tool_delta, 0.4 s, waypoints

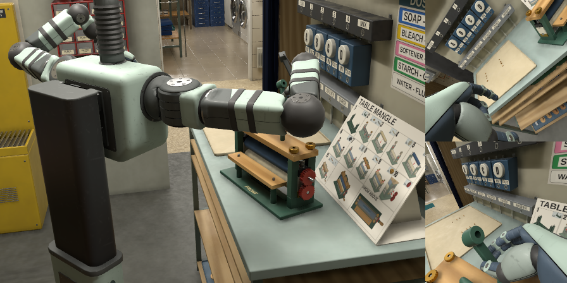R 199 446 1426, -57 57 59, 79 18 58, 10, tips 13 29 105, 19 52 105, 6 51 105, -8 36 47. L -317 448 1744, 0 100 1, -93 0 -38, 32, tips 12 -11 105, 18 -81 105, 5 -30 61, -11 -81 102. Base. Camera 1605, -1 38 93, 100 3 0

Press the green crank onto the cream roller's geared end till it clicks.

R484494484499503499490t503525489i499488495m499487493r500500500 L499500501500500500499t500500500i500499500m500500501r500500500 B500500500
